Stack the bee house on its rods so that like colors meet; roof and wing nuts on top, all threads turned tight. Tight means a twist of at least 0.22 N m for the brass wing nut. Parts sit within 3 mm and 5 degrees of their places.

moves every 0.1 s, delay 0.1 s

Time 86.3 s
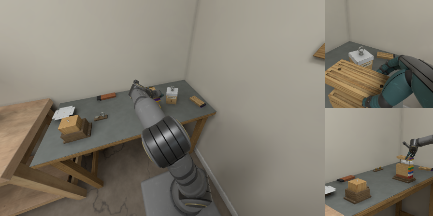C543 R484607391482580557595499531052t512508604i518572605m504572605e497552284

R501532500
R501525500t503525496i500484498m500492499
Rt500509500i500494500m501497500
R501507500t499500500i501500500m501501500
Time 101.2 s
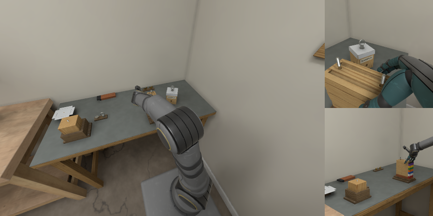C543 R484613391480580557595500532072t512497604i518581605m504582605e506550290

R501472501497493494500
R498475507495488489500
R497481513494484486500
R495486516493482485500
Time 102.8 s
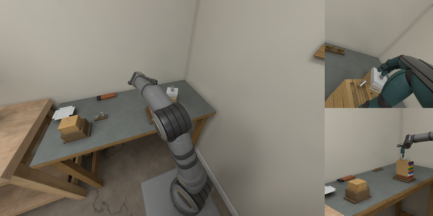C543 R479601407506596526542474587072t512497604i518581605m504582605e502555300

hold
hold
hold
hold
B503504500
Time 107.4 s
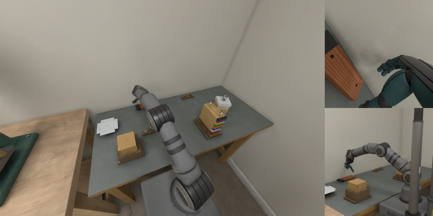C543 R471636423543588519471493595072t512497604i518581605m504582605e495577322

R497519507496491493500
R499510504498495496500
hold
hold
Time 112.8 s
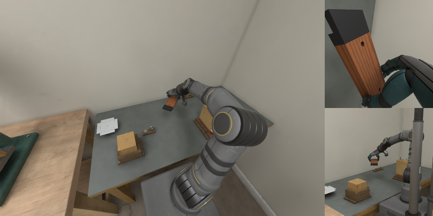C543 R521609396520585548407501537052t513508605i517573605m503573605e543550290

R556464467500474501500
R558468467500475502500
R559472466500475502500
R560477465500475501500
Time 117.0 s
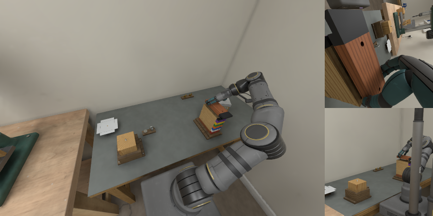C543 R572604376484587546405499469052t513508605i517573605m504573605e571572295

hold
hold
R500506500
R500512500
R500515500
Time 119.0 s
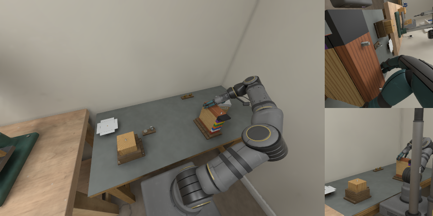C543 R572609376484587546405499469080t513490603i520588604m505590605e572572294

Rt500499500
hold
R500499499
R503495491
R505489482t500507501i500494501m500497500
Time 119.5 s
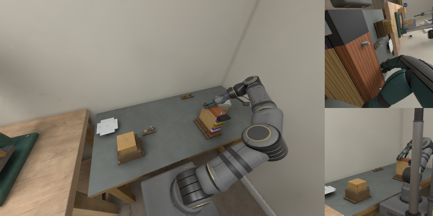C543 R572609376484587546405499469080t513489603i520589604m505590605e572572294

R504480474499502500500t500513501i500488501m500491500
R497472473498505500500t500516501i500485501m500488500
R479468487496509501500t500513500i500488500m500488500
R461469506494513501500t500512500i500488500m500488500
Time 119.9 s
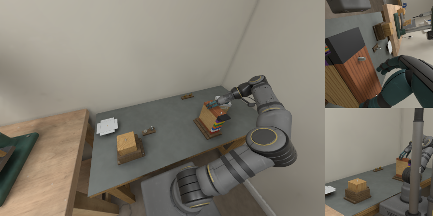C543 R572602368486588545404499473058t513505604i520574605m505578605e569566287

R446476523492516502500t500514500i500488500m500488500
R438485531491518502500t500508500i500489500m500488500
R436497534491518503500t500505500i500495500m500489500
R436508534492518503500t500503500i500496500m500495500
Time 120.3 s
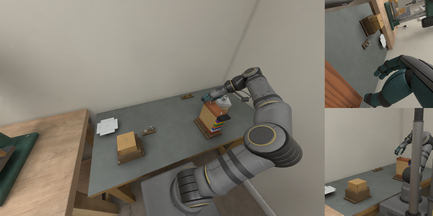C543 R555596375492592539401496490034t513516604i520561605m505564605e562560288

R437518533492518503500t499500500i500499500
R438526533492518502500t500508499i500494499m500497499
R439530532493518502500t500501500i500499500m500498500
R440532532493518502500t501507499i500496499m500496499
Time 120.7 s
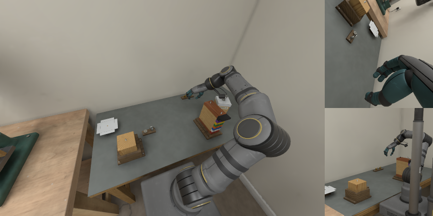C543 R538601384496594533401493508027t512520604i520558605m505561605e556557293

R441532532493518502500t500498500i500502500m500500501
R441532532492519502500
R441533532492519502500
R440533532493518502500
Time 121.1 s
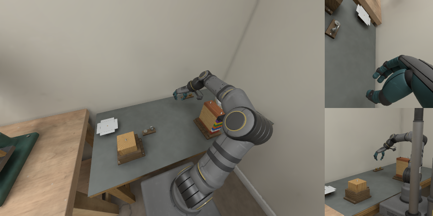C543 R520611394500597525404492528027t513520604i520559605m505560606e551558302

R440533532493518502500
R441532532493518502500
R441533532493518502500
R441533532493518502500
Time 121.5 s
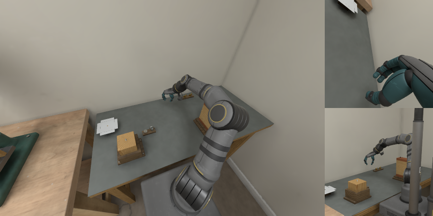C543 R500622404501599515413494549028t512519604i520559605m505560606e543562313

R440533532493518502500
R441533532492518502500
R442532531493518502500
R445531529493517502500
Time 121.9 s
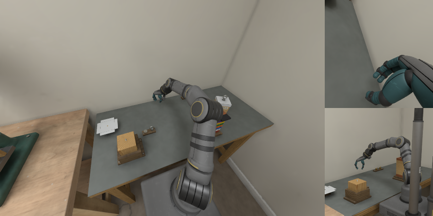C543 R484631413501600507422496563028t512519604i520559605m505560606e529570325

R453527525495514501500
R463522520496511501500
R477514513498507500500
R488507506499504500500
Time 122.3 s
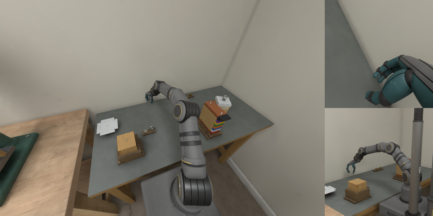C543 R469640421500600500433500575028t512519604i520559605m505560606e517580331

hold
hold
hold
hold
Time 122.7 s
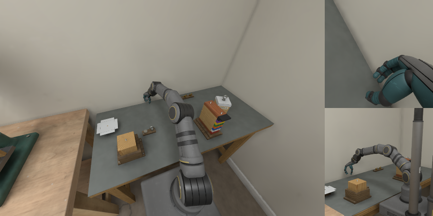C543 R468640421500600500435500576028t512519604i520559605m505560606e516580332

hold
hold
R502500501
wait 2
R501499500
hold
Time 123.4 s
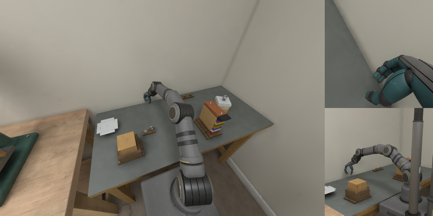C543 R468640421500600500435500576028t512519604i520559605m505560606e516581332

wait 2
B500497500
B500490500
B500479500
B500467499
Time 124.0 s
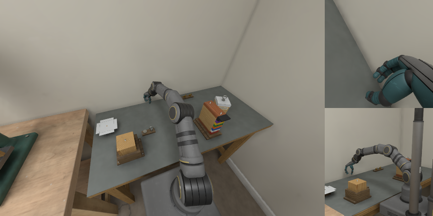C543 R468640421500600500435500576028t512519604i520559605m505560606e517580332

B500456499
B501447499
B501439500
B501433499
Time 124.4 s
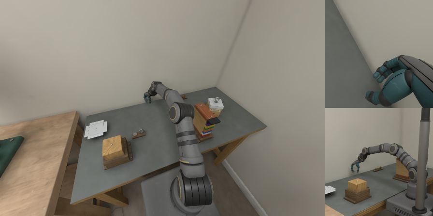C543 R468640421500600500435500576028t512519604i520559605m505560606e514580331

B500429499
B500428499
B500428499
B501430499
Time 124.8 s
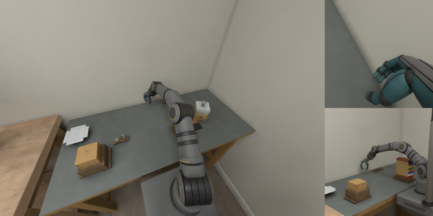C543 R468640421500600500435500576028t512519604i520559605m505560606e516580332

B501433499
B501439499
B500447499
B500457500
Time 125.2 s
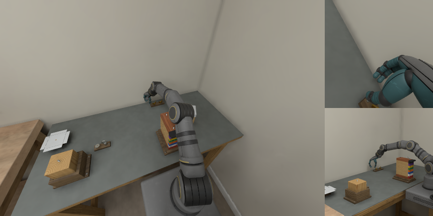C543 R468640421500600500435500576028t512519604i520559605m505560606e516580331

B500467500
B500478500
hold
hold
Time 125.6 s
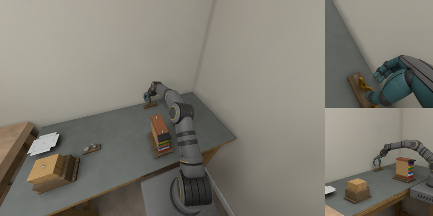C543 R468640421500600500435500576028t512519604i520559605m505560606e516581331

hold
hold
hold
hold
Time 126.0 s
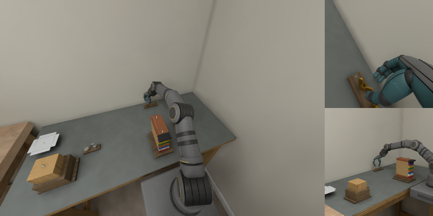C543 R468640421500600500435500576028t512519604i520559605m505560606e516580332

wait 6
R496506500500501500500
R493513500
R493519500
R496521500500501500500
R498519500
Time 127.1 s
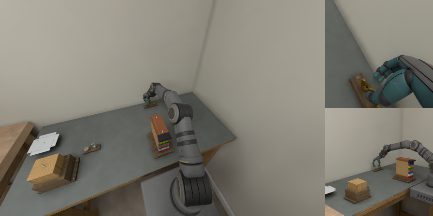C543 R466644421500600500435500576028t512519604i520559605m505560606e515582333

R499515500
R500509500
hold
hold
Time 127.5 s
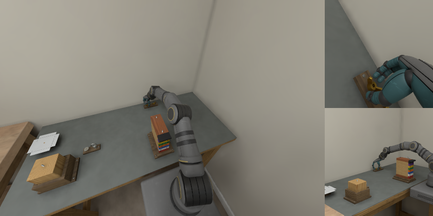C543 R466649421500600500436500577028t512519604i520559605m505560606e515584333

Rt500502500i500499500m500496499
Rt500508500i500493500m500491499
Rt500510500i500490500m500494499
Rt500506500i500495500m500495500
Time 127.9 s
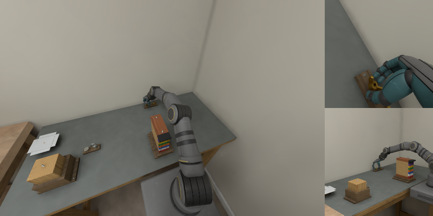C543 R466649421500600500436500577016t513525604i520554605m505553605e515584333

Rt500503500i500496500m500496500
Rt500499500i500499500m500501500
Rt501504499i500498500m500500499
Rt501508498i499496499m500498499
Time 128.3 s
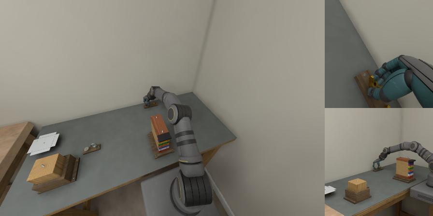C543 R466649421500600500436500577013t512526604i520551605m505552605e515584333

Rt501510497i499496498m500497499
Rt501509497i499494498m500496499
hold
hold
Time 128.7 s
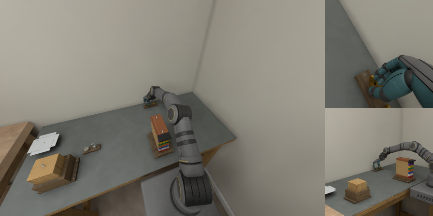C543 R466649421500600500436500577009t512529604i520551605m505550604e515584333

Rt501505499i499496499m500499500
hold
R499500500
hold
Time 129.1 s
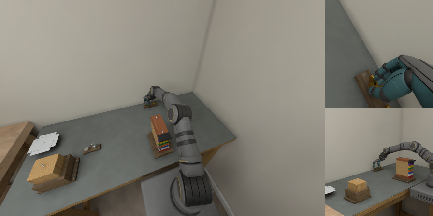C543 R466649421500600500436500577010t512528604i520551605m505550604e515584333

hold
hold
R500492499
R501484499500499500500t501507498i500496499m500498499
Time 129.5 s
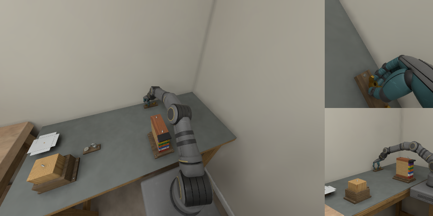C543 R466649421500600500436500577010t512528604i519551605m505550604e515584333

R504476497500497500500
R510470494500494500500
R518461488500490500500i499495499
R526453483500486500500
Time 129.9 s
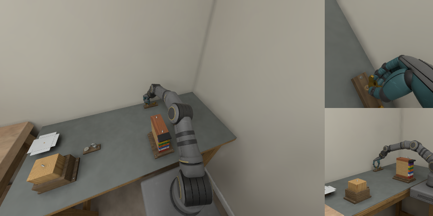C543 R468641420500600500432500573009t512528604i520551605m505550604e517579331

R532444478500482500500
R536440476500479500500t502507498i499495498
R538438474500478500500t502508498i499494498m500497499
R539438473499477500500t502510497
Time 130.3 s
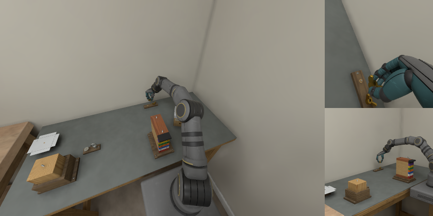C543 R476625414500600501420500561009t512528604i520551606m505550604e527571326

R542441471499477500500
R545445469499477500500i499493498
R550451466499476500500
R554458464499476500500
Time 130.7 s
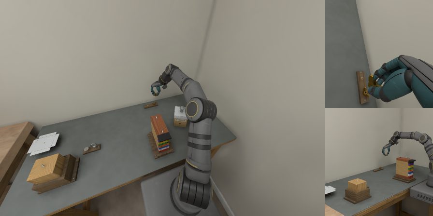C543 R491606403500600500407500537009t513529604i520551606m505550604e534566321

R558466461499475500500
R561474459499475500500
R561483458499476500500
R560490459499478500500
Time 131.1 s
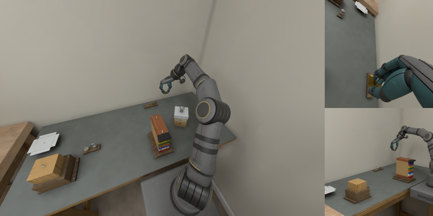C543 R507597393500600500401500514009t513529604i520550606m505550604e541562314

R551496465499482500500
R542498472499486500500
R526500482499491500500
R514500491
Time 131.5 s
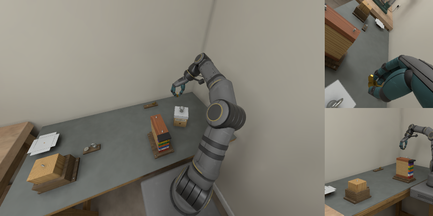C543 R522595382500600500400500495009t513529604i520550606m505550604e546560309

Rt501506499i499495498m500498500
hold
hold
hold
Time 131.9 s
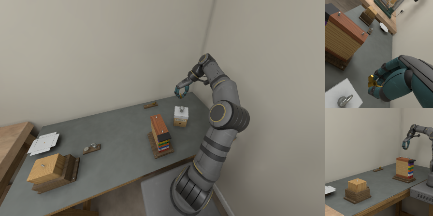C543 R524595380500600500400500492009t513528604i520550605m506549605e547560309

B499503500
B496513500
B491528500
B486542500
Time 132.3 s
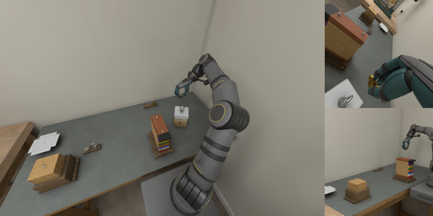C544 R524596380500600499400500492009t513528605i520550605m506549605e544560307

B482553500
B480559500
B480560500
B481556500
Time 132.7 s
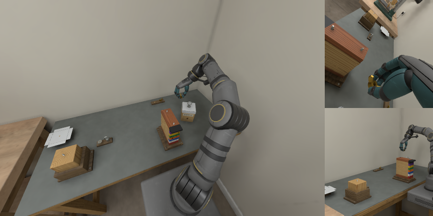C543 R524595381500600500400500492009t513528605i520550605m506549605e547560309

B484548500
B488537500
B493523500
hold
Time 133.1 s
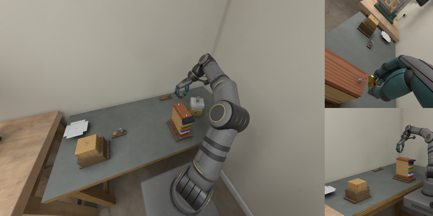C543 R525595381500600500400500493009t513528605i520550605m506549605e547560309

hold
hold
hold
hold
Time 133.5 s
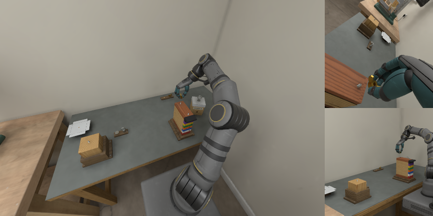C543 R524595380500600500400500493009t513528605i520550605m506549605e546560309

hold
hold
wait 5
R500507496
R500513491
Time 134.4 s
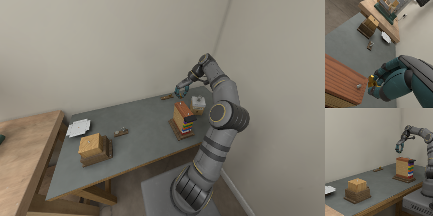C543 R524596380500600500400500492009t513528605i520550605m506549605e547560309

R500518490
R500517493
R500514497
R500511499
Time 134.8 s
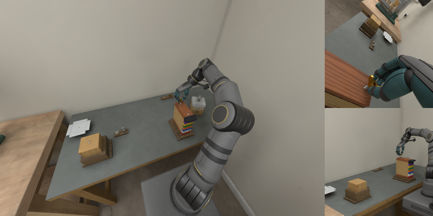C543 R524601378500600500400500492009t513528605i520550605m506549605e547558305

R500509500
R500509500
hold
hold
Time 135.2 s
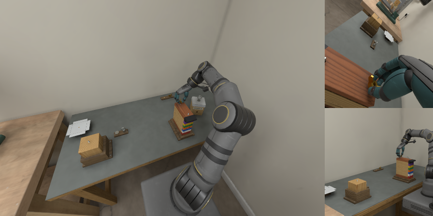C543 R525604378500600500400500492009t513528605i520550605m506549605e547558305

hold
Rt502506498i499496499m499498498
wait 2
R499500500500523500500
R499500500500545500500
R500500499500565500500t502506499i499497499m501500501
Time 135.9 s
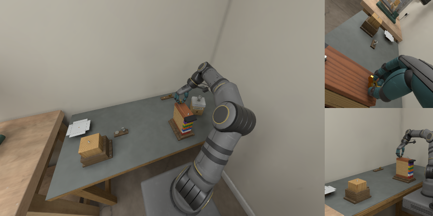C543 R524604378500600500400500509009t513527604i520550605m505548603e545555301

R500500500500573500500
R500501500500576500500t502508498m500499500
R501501500500577499500m500497499
R501501500500577499500t503509497
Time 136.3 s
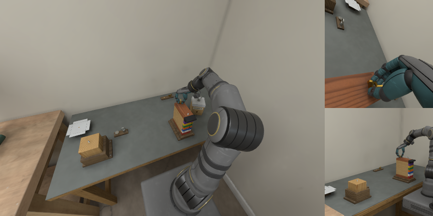C543 R524604378500600499437501577009t512527605i520549605m505550605e527546284

R500500500501576499500t503510497i500497499m500496498e433502467
R499499500501576500500m499495498
R499499500501575500500m499494497e419520494
R499499501501576500500i499496499
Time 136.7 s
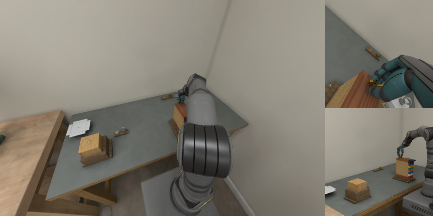C543 R524604377500600499504501600008t512529604i520549605m505551605e506547275

R499501501500576499500
R499503502500577499500i499496499m500493497
R500503502500577499500t502506498i499497499m500494497
R500503502500577499500t500502499i500499499m500498499
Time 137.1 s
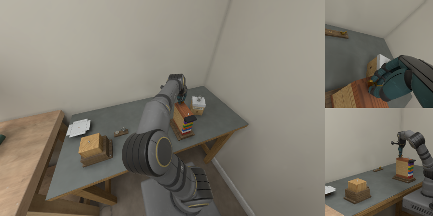C543 R524604377499600500582501558008t513529604i520549605m505551605e481562285

R500502501500573499500t500499500i500501500m500501500
R500502501499554499500t500499500i500502500m500502500
R500502500t500498500i500502500m500502500
Rt500498500i500503500m500502500
